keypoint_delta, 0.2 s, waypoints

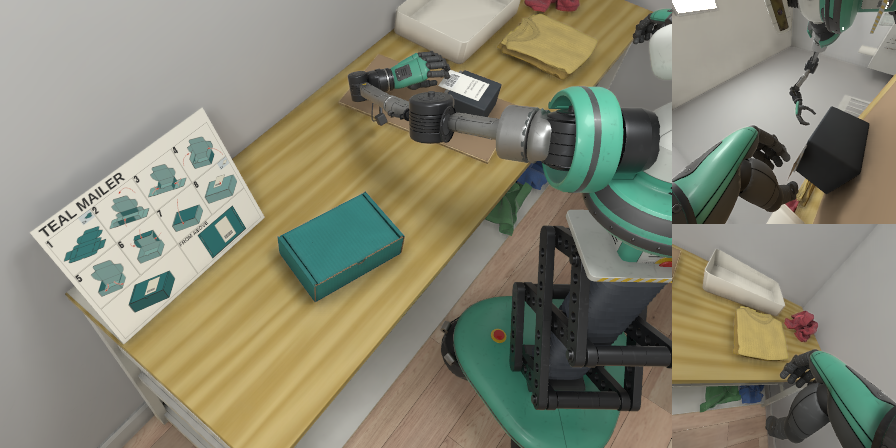R 814 974 1274, -3 100 3, -32 -4 95, 56, tips 15 11 124, 21 82 125, 4 82 125, -13 83 122, -28 85 109. L 289 1060 1247, 77 47 43, -58 79 19, 29, tips 15 -25 124, 21 -69 125, 4 -69 125, -12 -70 122, -27 -72 110. Base. Camera 1149, 1 81 59, 100 -1 0

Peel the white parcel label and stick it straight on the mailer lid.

R500499499t500500500i500500500m500501500r500500500 L501500500495504501501497499t500500500i500500500m500500500r500499500l500500500 B500500500
